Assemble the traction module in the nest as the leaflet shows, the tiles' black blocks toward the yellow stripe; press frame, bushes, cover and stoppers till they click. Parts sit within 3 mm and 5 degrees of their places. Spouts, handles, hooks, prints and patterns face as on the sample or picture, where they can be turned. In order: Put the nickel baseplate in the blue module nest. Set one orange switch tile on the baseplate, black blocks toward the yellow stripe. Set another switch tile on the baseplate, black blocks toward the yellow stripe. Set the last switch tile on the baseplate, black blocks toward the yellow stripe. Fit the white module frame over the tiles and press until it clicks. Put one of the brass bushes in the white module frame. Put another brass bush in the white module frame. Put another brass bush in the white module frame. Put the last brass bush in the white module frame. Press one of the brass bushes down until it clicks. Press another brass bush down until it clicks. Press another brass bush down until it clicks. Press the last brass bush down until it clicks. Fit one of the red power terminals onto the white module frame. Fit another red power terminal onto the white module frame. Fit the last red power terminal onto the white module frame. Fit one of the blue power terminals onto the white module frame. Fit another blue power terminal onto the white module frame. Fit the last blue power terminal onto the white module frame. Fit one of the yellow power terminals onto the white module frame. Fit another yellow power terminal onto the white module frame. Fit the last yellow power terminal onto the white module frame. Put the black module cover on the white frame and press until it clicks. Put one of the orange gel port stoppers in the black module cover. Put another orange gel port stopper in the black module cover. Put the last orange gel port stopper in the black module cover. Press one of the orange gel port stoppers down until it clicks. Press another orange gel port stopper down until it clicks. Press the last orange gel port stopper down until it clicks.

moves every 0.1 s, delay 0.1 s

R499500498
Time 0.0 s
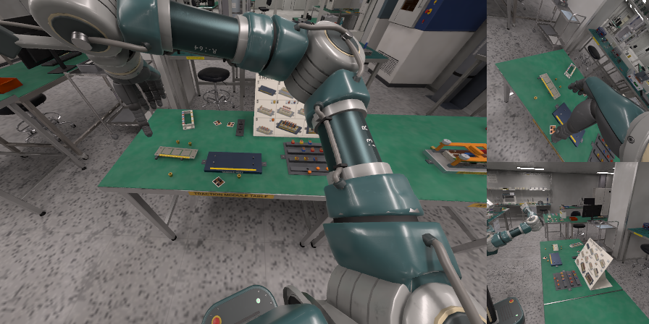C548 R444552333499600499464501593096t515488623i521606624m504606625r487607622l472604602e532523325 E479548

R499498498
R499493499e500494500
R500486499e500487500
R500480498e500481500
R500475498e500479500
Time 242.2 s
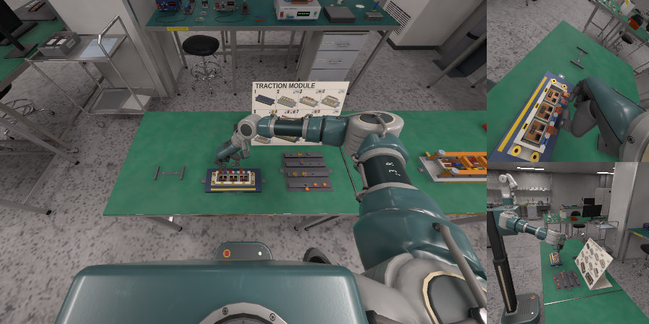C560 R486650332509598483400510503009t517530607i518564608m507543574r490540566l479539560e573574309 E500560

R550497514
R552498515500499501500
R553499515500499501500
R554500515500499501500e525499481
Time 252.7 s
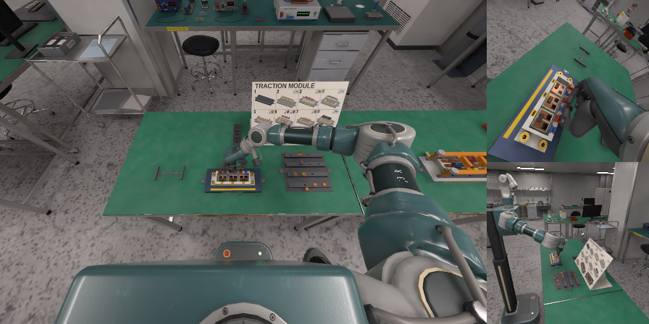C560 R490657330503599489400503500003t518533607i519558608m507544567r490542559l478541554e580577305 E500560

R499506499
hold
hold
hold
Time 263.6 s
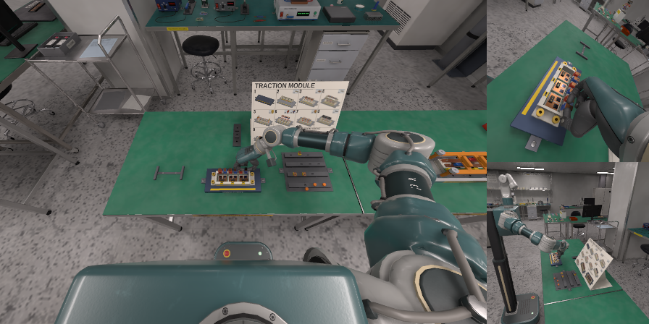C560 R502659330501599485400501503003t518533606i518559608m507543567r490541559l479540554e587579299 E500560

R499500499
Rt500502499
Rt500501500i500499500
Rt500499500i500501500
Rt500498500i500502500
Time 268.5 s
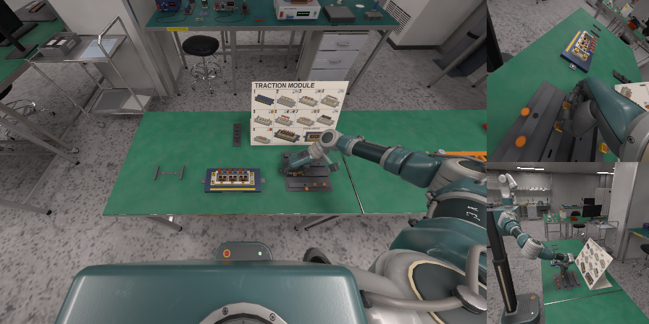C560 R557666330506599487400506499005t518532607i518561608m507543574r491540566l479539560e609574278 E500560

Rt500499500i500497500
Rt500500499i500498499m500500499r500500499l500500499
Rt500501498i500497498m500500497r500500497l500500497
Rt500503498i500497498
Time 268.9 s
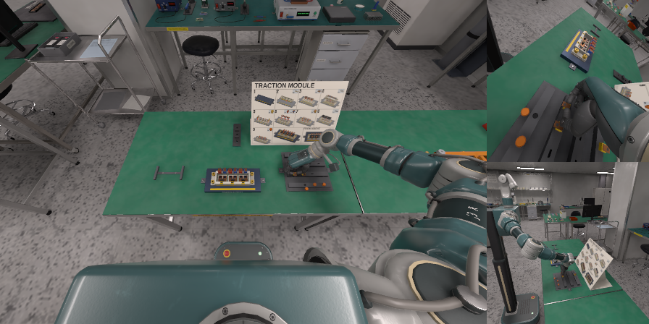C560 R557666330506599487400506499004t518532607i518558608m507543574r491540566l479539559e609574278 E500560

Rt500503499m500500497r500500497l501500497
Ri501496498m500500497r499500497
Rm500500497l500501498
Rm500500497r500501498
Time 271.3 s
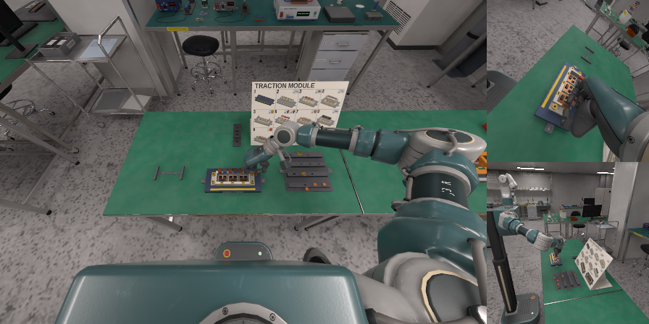C560 R508648322506599487400506499003t518533606i519558608m507543567r490541560l478540554e595571296 E500560

R468499494
R467500494
R467500494e479502515
R467501494
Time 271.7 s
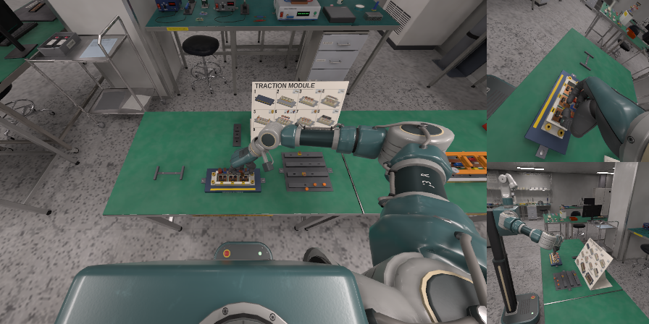C560 R495648320506599487400506499003t518533606i519558608m507543567r490541560l478540554e586573302 E500560

R467501494
R468503494
R470506494
R473510495
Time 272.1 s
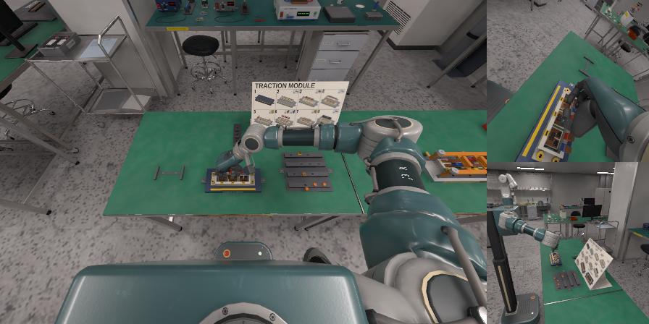C560 R483648318506599487400506499003t518533606i519558608m507543567r490541560l478540554e579574306 E500560

R479514495
R489518497e488508502
R496516498
hold
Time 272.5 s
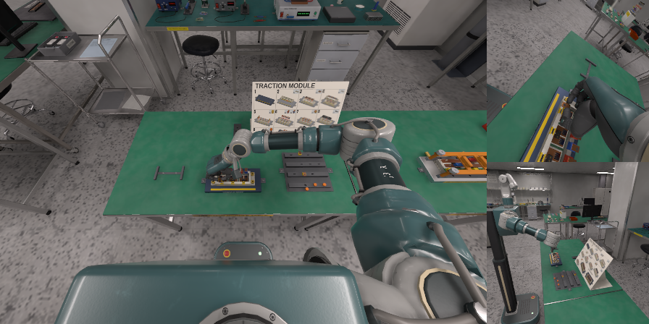C560 R475654316506599487400506499003t518533606i519558608m507543567r490541560l478540554e572578309 E500560

hold
R500500500
hold
hold
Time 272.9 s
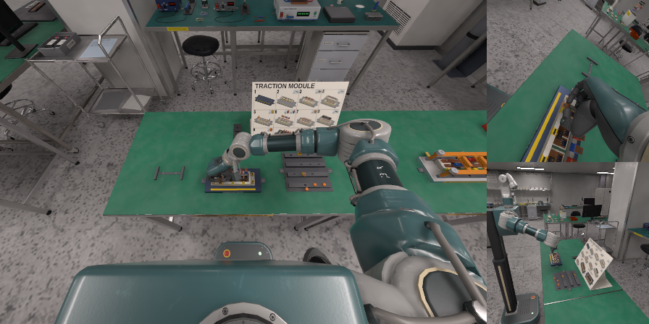C560 R475656316506599487400506499003t518533606i519558608m507543567r490541560l478540554e571579309 E500560

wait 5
R500500499500502499500
R501502499499503499500
R500505499499503499500
R500508499
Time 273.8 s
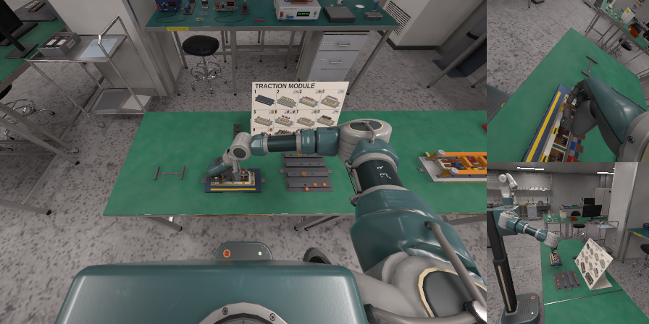C560 R476657317506599486400506502003t518533606i519558608m507543567r490541560l478540554e571579308 E500560

R499509499
R499508499
R499505498
hold
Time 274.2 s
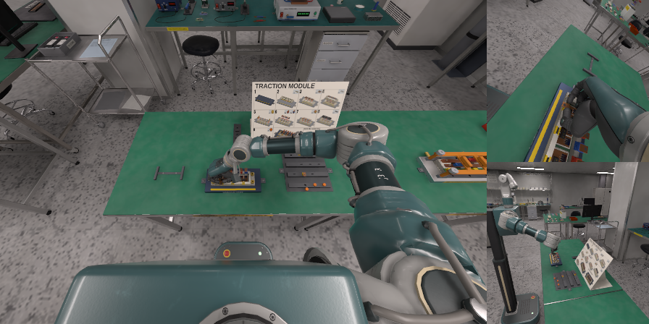C560 R476660317506599486400507503003t518533607i519558608m507543567r490541560l478540554e570581308 E500560

hold
hold
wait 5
Rt500502499i500498499
Rt500501500i500499500
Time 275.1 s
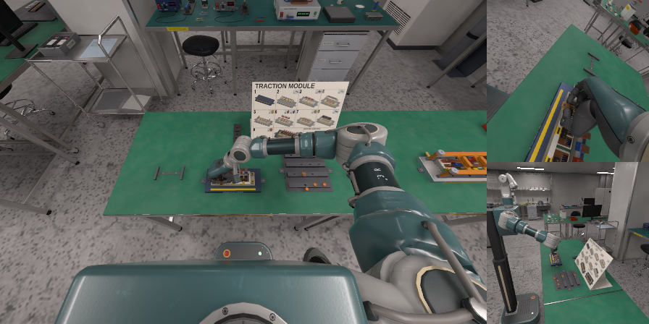C560 R476661316506599486400507503003t518533607i519558608m507543567r490541560l478540554e570581308 E500560

Rt500499500i500501500
Rt500498500i500502500
Rt500497500i500503500
Ri499504500m500500503r500500502l500500502
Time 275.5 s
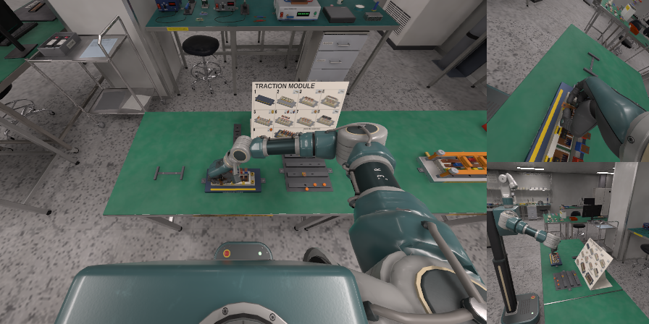C560 R476661316506599486400507503004t518532607i518559608m507543567r490541560l478540554e570581308 E500560

Rm500500505r500498503
Rm500500506r500498503l500500503
Ri500501500r500499503
hold
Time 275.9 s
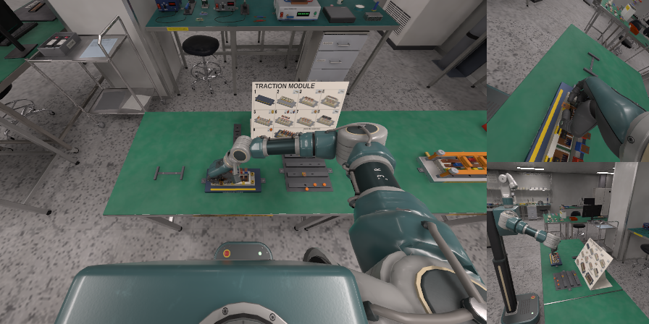C560 R476661316506599486400507503008t518530607i518563608m507543572r491539563l478540557e570581308 E500560

Rm499500501r500501502l501499502
hold
hold
R499490499
R501481500
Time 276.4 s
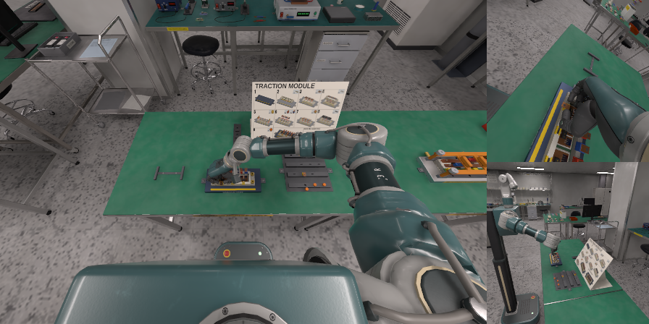C560 R476659316506599486400507503008t518530607i518564608m506543574r491540566l479539559e571581308 E500560

R511474502
R523476503
R537482505500500501500
R546490506500499501500e538488482
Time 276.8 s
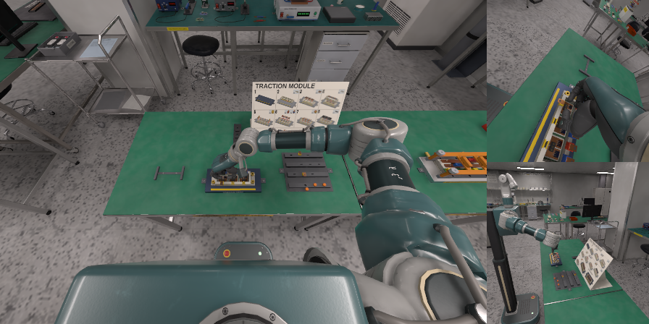C560 R482651318506599486400506503008t518530607i518564608m506543574r491540566l479539559e576576307 E500560

R553496507500499501500e540490477
R555498509e538493474
R556500508500499501500e536496471
R557500509e533494471
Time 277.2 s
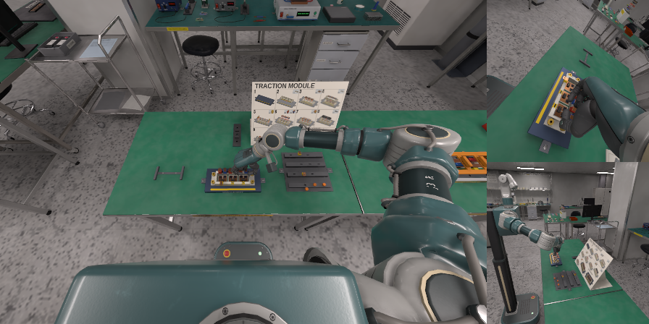C560 R504649321504599486400505502008t518530607i518564608m506543574r491540566l479539559e592572298 E500560

R557500509e529495471
R557500509500499500500e525494473
R557500509e522494474
R557500509500499501500e519496475
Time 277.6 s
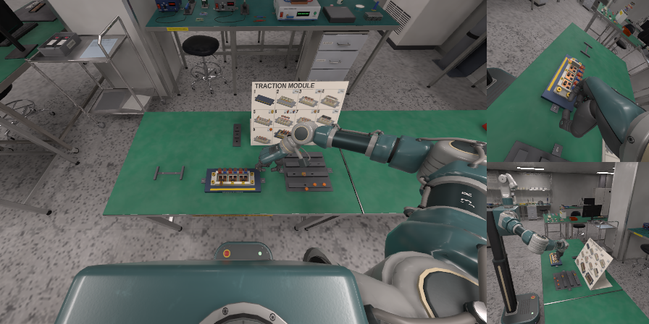C560 R531649326503599487400503501008t518530607i518564608m506543574r491540566l479539559e607569284 E500560

R557500509e515496479
R556502508500499501500e512496482
R551505508
R546509507500499500500
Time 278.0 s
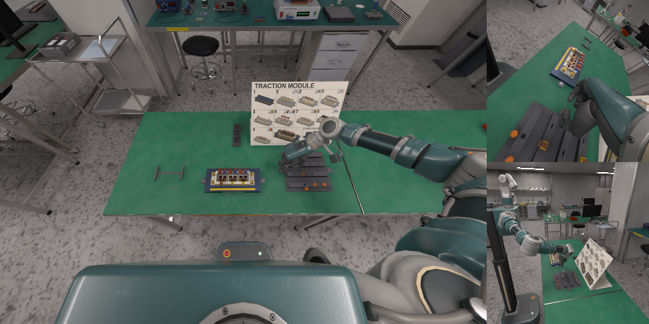C560 R551650329501599487400501500008t518530607i518564608m506543574r491540566l479539559e611568277 E500560

R537516506
R528522504
R514524501
R505521500
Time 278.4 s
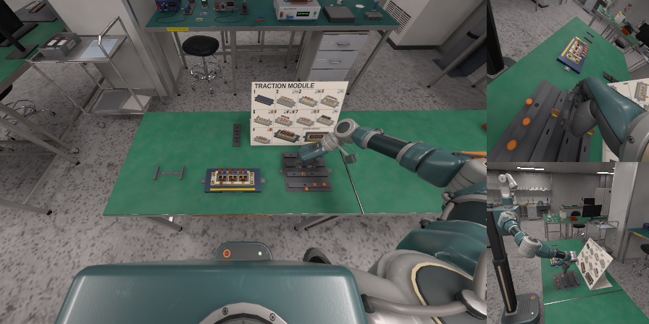C560 R565657332501599487400501499008t518530607i518564608m506543574r491540566l479539559e612570275 E500560

R499513499500500500500
hold
hold
hold
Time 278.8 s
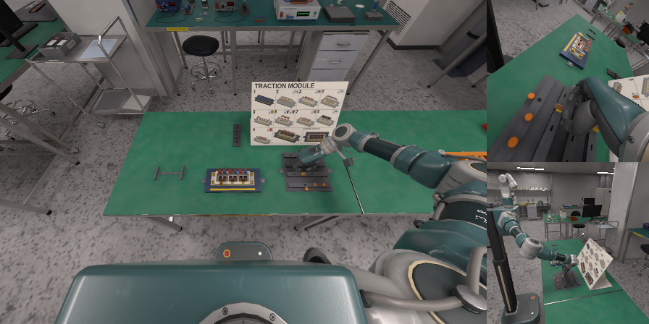C560 R566661332501599487400501499008t518530607i518564608m506543574r491540566l479539559e610573276 E500560

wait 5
R501503495
R503508492
R502511492
R501510495
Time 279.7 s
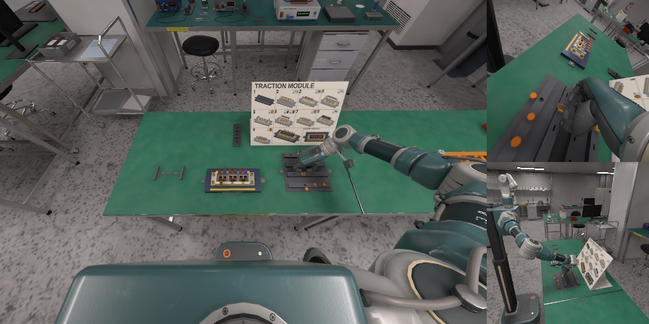C560 R567664330501599487400501499008t518530607i518564608m506543574r491540566l479539559e611574275 E500560

R499506498
hold
hold
hold
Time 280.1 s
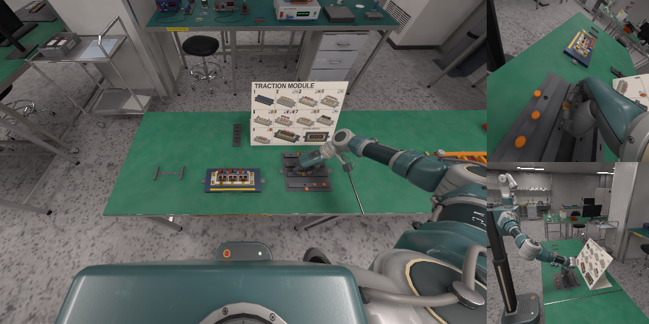C560 R567666330501599487400501499008t518530607i518564608m506543574r491540566l479539559e610575275 E500560

Rt500505500i501495500
hold
Ri500495500
Rt500497500i500495500
Rt500499499i500498499
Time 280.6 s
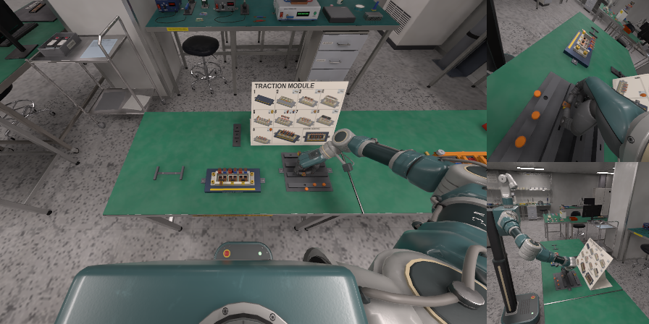C560 R567666330501599487400501499003t518534607i518560608m506543574r491540566l479539559e610575275 E500560

Rt500502498i500498498m500500498r499500498l500500498
Rm501500497r500500497
Rt500503499i500497499m500500497r500500497l500500497
Rm500500497r500500497
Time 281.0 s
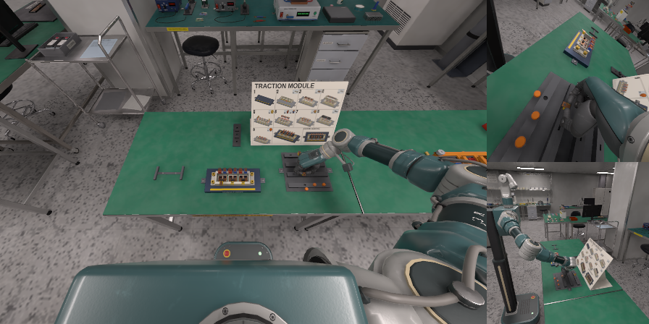C560 R567666330501599487400501499003t518533606i518558608m506543572r490540564l479539558e610575275 E500560

Rm500500497l500500498
Ri501496498m500500497r500501498l500501498
R499497499m500501498e501496500
R499491499e502493501
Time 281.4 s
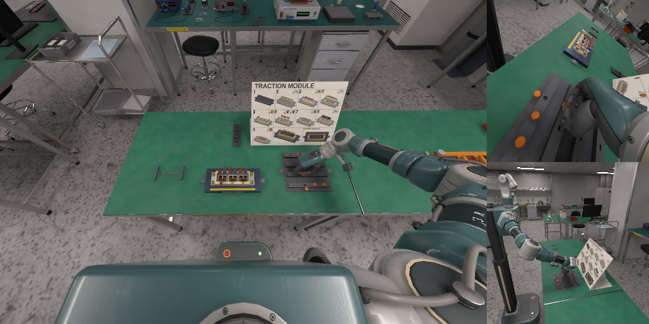C560 R567666330501599487400501499003t518533606i518558608m506543568r490540561l479540555e610575275 E500560

R499484499m500501499r499501499l500500499
R499479499
R494474498
R486469497
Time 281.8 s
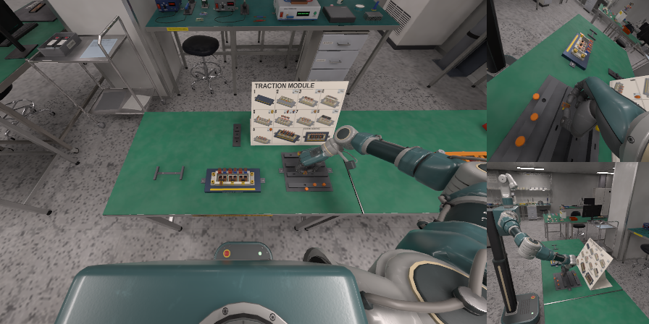C560 R567660330501599487400501499003t518533607i519558608m506544566r490541559l478540554e612571274 E500560

R474470495
R461476493
R451485491e496497509
R444493491e492500515
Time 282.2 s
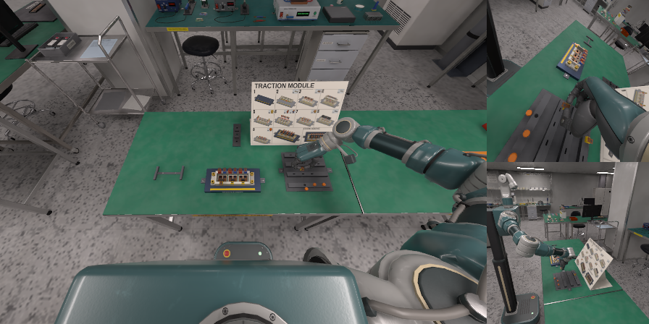C560 R555648328501599487400501499003t518533607i519558608m506544566r490541559l478540554e613567274 E500560

R445498491e489504518
R448499491e488505518
R453499491
R457499492
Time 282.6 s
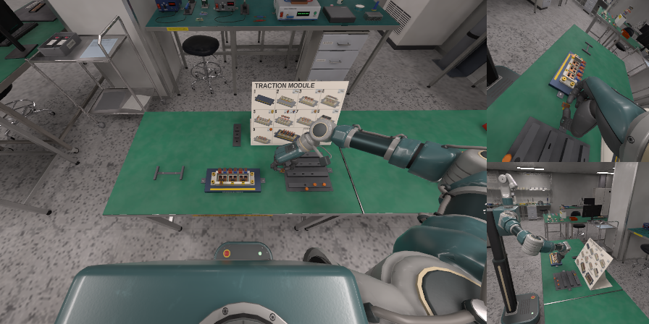C560 R536647325502599486400501499003t518533607i519558608m506544566r490541559l478540554e610568280 E500560

R461500492
R464500493
R466500493
R467499494e486502516
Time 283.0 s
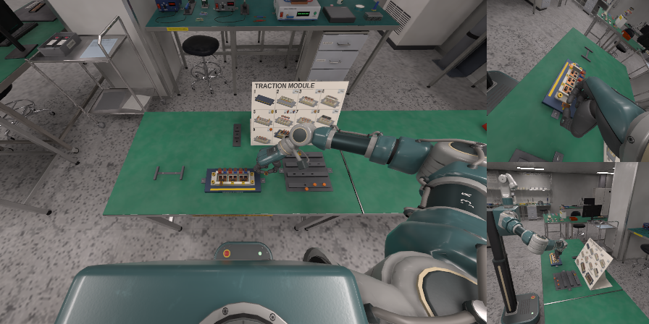C560 R520648322501599486400501499003t518533607i519558608m506544566r490541559l478540554e604570287 E500560

R468499494e485501516
R468499494e484502516
R468500493
R468500494
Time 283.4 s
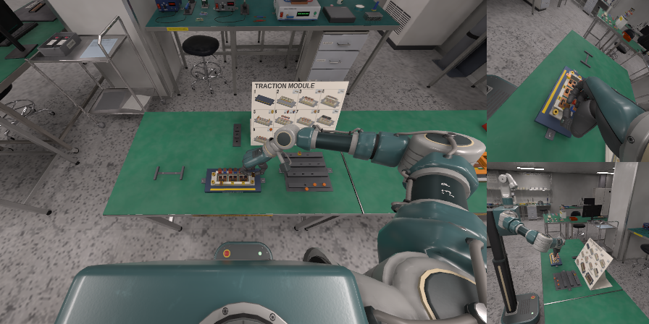C560 R505647319501599486400501499003t518533607i519558608m506544566r490541559l478540554e595572295 E500560

R469501494
R471503494
R472506494
R474509495e480506512
